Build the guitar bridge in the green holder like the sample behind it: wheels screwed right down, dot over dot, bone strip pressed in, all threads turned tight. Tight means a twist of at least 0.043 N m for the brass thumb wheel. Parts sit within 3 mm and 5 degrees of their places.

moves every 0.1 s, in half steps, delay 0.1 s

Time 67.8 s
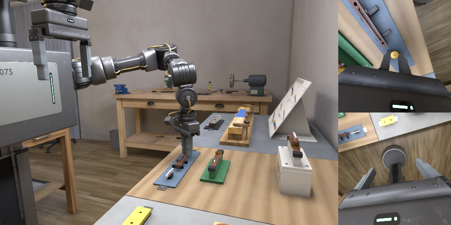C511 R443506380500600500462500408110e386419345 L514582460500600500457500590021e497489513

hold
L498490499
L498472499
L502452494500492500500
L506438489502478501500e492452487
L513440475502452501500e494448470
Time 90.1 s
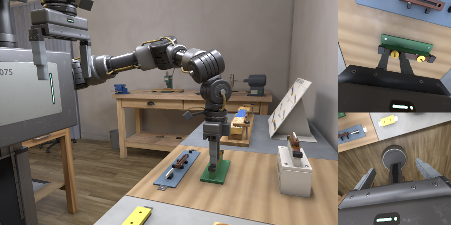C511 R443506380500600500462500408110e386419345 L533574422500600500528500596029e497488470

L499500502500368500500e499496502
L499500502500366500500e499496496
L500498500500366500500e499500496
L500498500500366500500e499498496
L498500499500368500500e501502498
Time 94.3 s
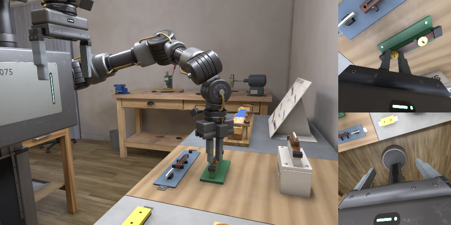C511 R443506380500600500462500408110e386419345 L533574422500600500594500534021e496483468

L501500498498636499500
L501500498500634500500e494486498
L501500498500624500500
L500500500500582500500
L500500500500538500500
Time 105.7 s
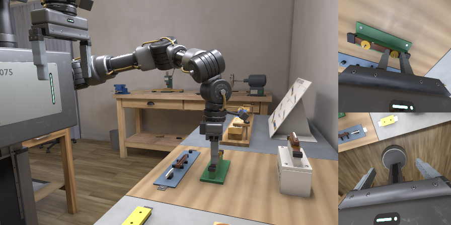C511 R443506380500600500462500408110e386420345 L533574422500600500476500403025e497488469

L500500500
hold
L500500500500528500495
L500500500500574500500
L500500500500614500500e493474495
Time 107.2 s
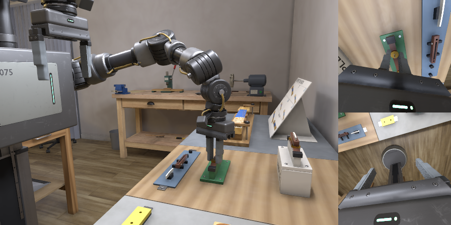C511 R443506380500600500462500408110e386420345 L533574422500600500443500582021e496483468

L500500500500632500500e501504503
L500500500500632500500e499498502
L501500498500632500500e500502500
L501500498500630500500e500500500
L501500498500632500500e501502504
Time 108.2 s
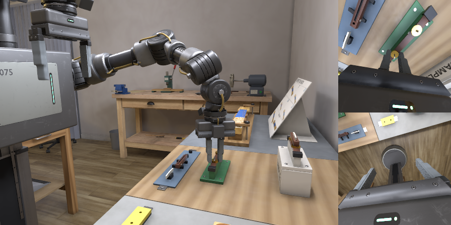C511 R443506380500600500462500408110e386420345 L533574422500600500600500496021e496483468

L501500503500632500500
L501500503500610500500
L502498501500570500500
L500498500500532500500
L501500498500514500500
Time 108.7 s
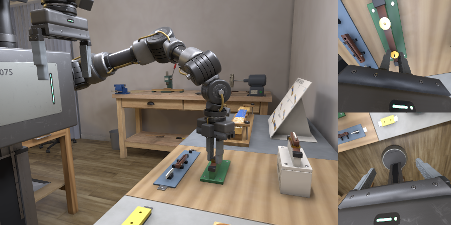C511 R443506380500600500462500408110e386420345 L533574422500600500563500422021e495481468

hold
hold
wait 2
L500500500500510500500
L500500500500518500500
L500500500500516500500
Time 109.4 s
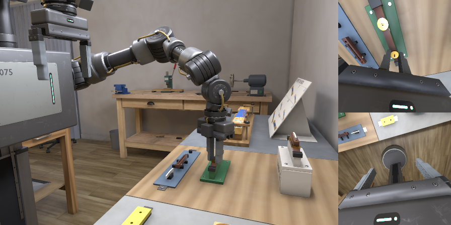C511 R443506380500600500462500408110e386420345 L533574422500600500559500419021e495481467

L499500497500510500500
hold
hold
hold
L500500500500500500510
L500500500500500500509
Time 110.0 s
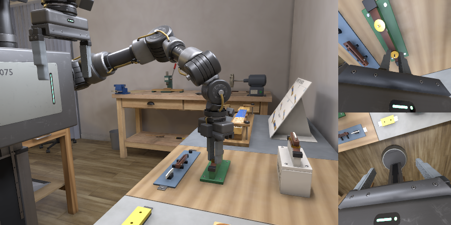C511 R443506380500600500462500408110e386420345 L533574422500600500552500415021e494480467

hold
hold
L500496500
L500478500
L494462504500496500500
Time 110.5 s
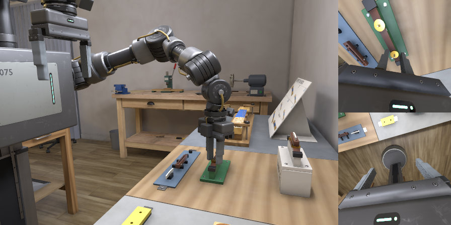C511 R443506380500600500462500408110e386420345 L533573422499600500552501415030e494480467

L471460522500480500500
L443472541500460500500
L422492559500442500500
L412506569500436500500
L415516567500436500500
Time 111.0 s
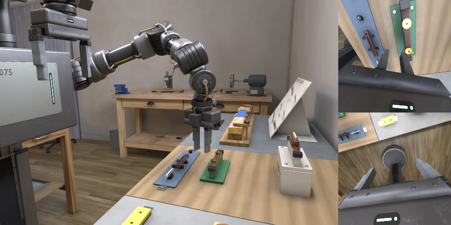C511 R443506380500600500462500408110e386420345 L522567430500600500574500432030e495474479

L424520558500444500500
L447528536499462502500
L472532520499480502500
L490522505499492502500
L497510503
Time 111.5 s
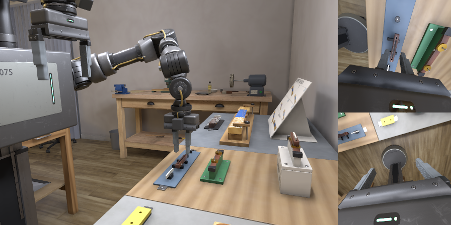C511 R443506380500600500462500408110e386420345 L508573441500600499592500461030e497477495

hold
hold
L500500500
hold
hold
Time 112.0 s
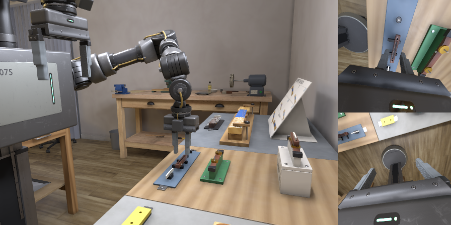C511 R443506380500600500462500408110e386420345 L508574441500600499592500462030e497478496

hold
hold
L499516497
L499530496500498500500
L499540497
L501534498500498500500
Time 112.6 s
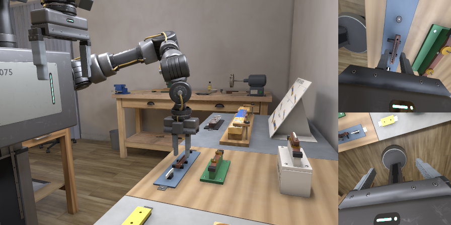C511 R443506380500600500462500408110e386420345 L508577441500600500592500462030e497480495

L500522500
hold
hold
hold
hold
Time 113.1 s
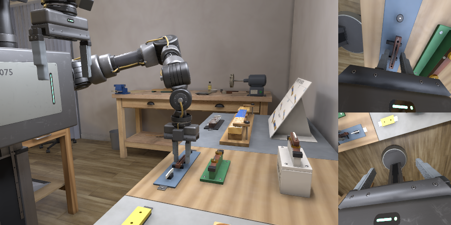C511 R443506380500600500462500408110e386420345 L508581440500600500593500463030e498483494

L500500500500500500477
hold
hold
hold
hold
hold
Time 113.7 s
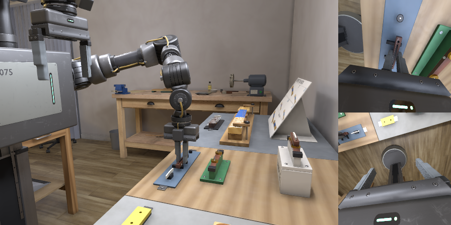C511 R443506380500600500462500408110e386420345 L508581440500600500593500463012e498483494

L500488500
L500468500
L503444499500494500500
L505428498500482500500
L512432496502454501500
L525452490500418500500
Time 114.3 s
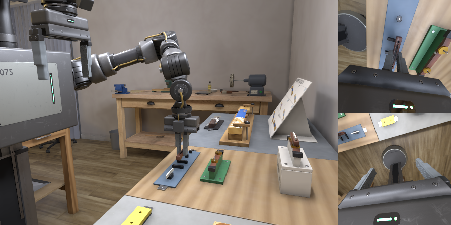C511 R443506380500600500462500408110e386420345 L509572440500600499594500467012e497478495

L534476487500392500500
L538490488500382500500e502502477
L538496488502380501500e500498475
L538496488501378498500e500500475
L536496487501376498500e502506475
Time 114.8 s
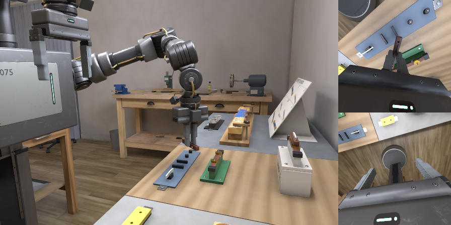C511 R444506380500600500462500408110e386420345 L516565438499600500587501549012e496476492

L536498487501378498500e500502475
L536498487500380500500e501504473
L539498486500378500500e500502470
L538496488500376500500e502508471
L537496485501378498500e501508468
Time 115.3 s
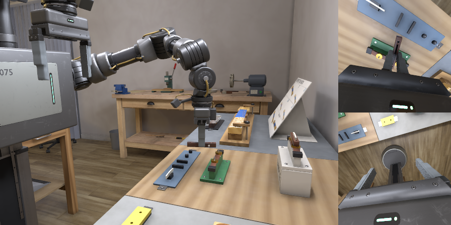C511 R443506380500600500462500408110e386420345 L525565434500600500502500600012e497477486

L536498487501378498500e501510468
L536500487500380500500e498506463
L533506490500392500500e499510468
L524516492500420500500
L513520494501454498500
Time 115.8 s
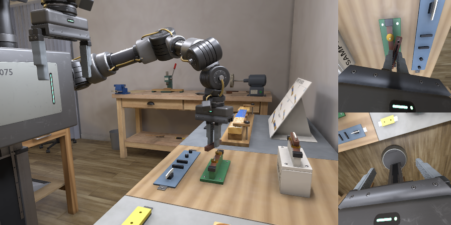C511 R443506380500600500462500408110e386420345 L534565431500600500417500556012e496479478

L505514498500480500500
L502504501
hold
hold
hold
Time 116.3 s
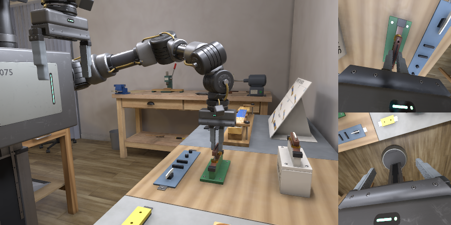C511 R443506380500600500462500408110e386420345 L536567431500600500407500537012e497483476

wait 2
L499500502
L499502502
L499504502
L499506502
L500508500
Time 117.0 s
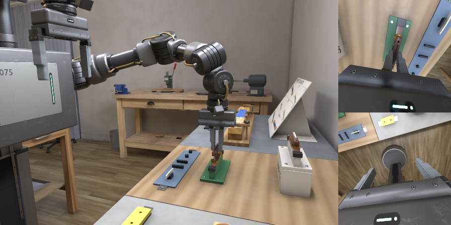C511 R443506380500600500462500408110e386420345 L536568431500600500407500537012e497483476

L500508500
L498508499
hold
L500504500
hold
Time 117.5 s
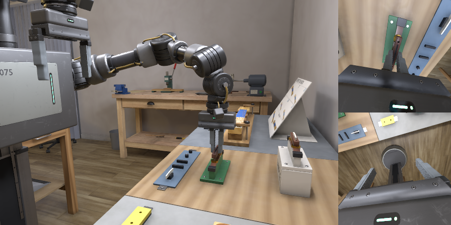C511 R443506380500600500462500408110e386420345 L536570431500600500407500537012e497484476

hold
hold
L498504499
L498510499
L500514500
L500512500
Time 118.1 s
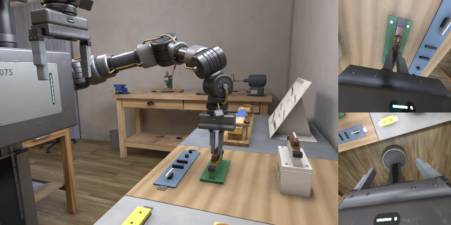C511 R443506380500600500462500408110e386420345 L536571431500600500407500537012e498485476

hold
L500504500
hold
hold
L500504500500500500512
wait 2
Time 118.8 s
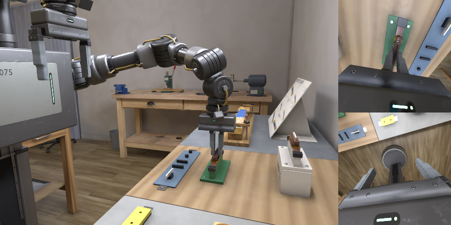C511 R443506380500600500462500408110e386420345 L536572431500600500407500537012e498485476

hold
hold
hold
L497488501
L498472499
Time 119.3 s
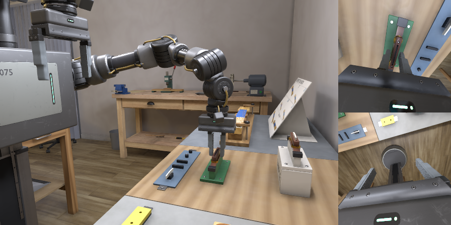C511 R443506380500600500462500408110e386420345 L536572431500600500407500537024e498486476

L481464493
L451470483
L420486474e494470517
L401502467e494474511
L395514467e497486503
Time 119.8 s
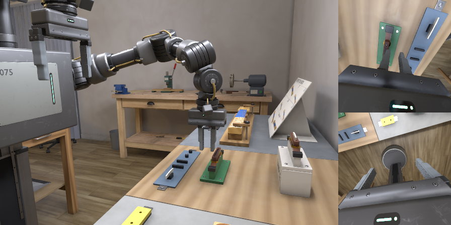C511 R443506380500600500462500408110e386420345 L526567427500600500407500537024e497481479

L394516465
L401516467
L409518470
L430524477
L459530485
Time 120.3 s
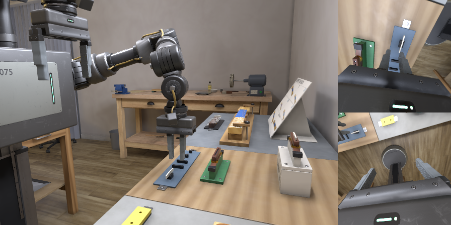C511 R443506380500600500462500408110e386419345 L502571420500600500407500537024e497480477

L483526494
L496514499
hold
hold
hold
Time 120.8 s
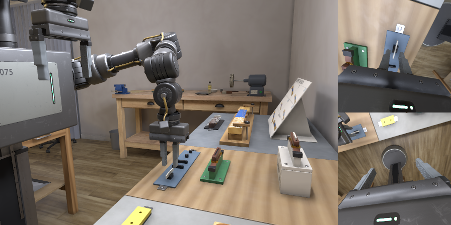C511 R444506380500600500462500408110e386419345 L498575419500600500407500537024e497483475

L500500500
hold
hold
L498514499
L498526499
L498532499
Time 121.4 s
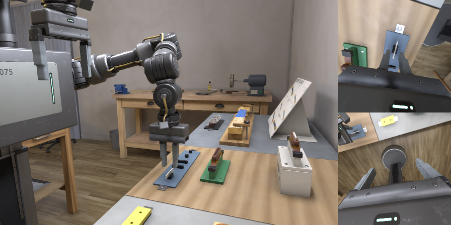C511 R443506380500600500462500408110e386419345 L498577418500600500407500537024e498485475

L500526500
L497516501
L499506502
L500500500
hold
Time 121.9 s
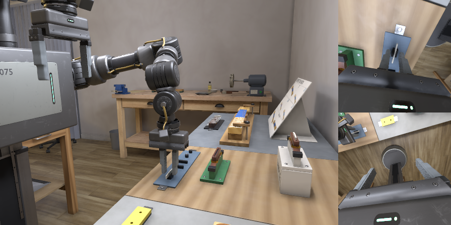C511 R443506380500600500462500408110e386419345 L498581419500600500407500537024e498487474

hold
L500500500500500500476
hold
hold
hold
hold
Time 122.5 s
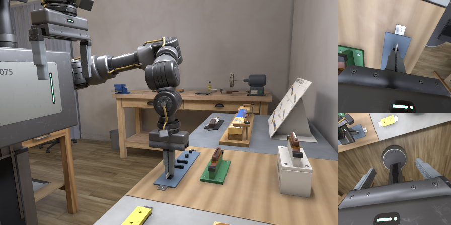C511 R443506380500600500462500408110e386419345 L498581418500600500407500537002e498487474

hold
L500490500
L500472500e494474500
L502452501
L502436501
L521436507
